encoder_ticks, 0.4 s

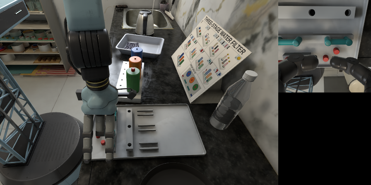R joints 2 52 -37 116 60 31 14, 549 -309 74, 0 -4 -100, -9 -99 4, 19, tips 0 -23 157, 30 124 157, 0 20 161, -30 124 157. Torso joints 626. Base. Camera 618 -618 516, 9 72 -69, 99 -10 3
2065,2641,1627,3371,2728,2401,2205,19,0,-23,157,30,124,157,0,20,161,-30,124,157,626,0,0,2048

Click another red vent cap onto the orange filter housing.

2095,2684,1618,3355,2786,2408,2272,19,0,-23,157,30,124,157,0,20,161,-30,124,157,626,0,0,2048
